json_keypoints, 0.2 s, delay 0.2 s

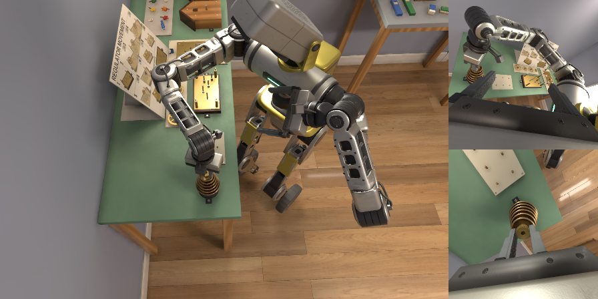R 439 -8 162, 0 0 -100, -46 89 0, 26. L 249 68 406, 23 -85 -47, -84 -42 34, 110. Base. Camera 689 332 1118, -33 -33 -88, -70 72 -1
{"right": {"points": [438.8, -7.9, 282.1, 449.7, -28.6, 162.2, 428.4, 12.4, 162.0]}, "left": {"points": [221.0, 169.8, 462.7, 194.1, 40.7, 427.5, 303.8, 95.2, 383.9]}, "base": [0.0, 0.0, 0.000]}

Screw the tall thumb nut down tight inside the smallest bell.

{"right": {"points": [438.9, -7.6, 282.1, 433.2, -21.4, 162.2, 444.6, 5.5, 162.1]}}
